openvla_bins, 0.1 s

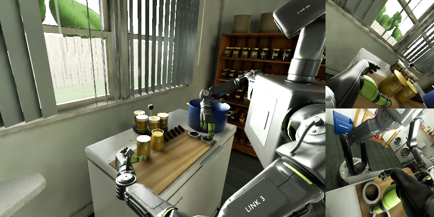R 263 139 1005, -5 94 34, 1 34 -94, 84, tips 15 -3 125, 24 96 126, 6 97 125, -10 40 66, -22 39 59. L -126 202 776, 43 -8 90, 89 19 -41, 91, tips 15 6 124, 21 -100 126, 4 -100 125, -13 -100 122, -28 -100 105. Base. Camera 527, 4 -94 -34

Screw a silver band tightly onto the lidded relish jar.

128 132 129 128 128 128 223 128 128 128 128 128 128 128 128 128 128 128 128 128 128 128 131 126 133 128 128 128 238 128 127 128 128 129 128 128 129 128 128 128 128 128 129 128 128 128 128
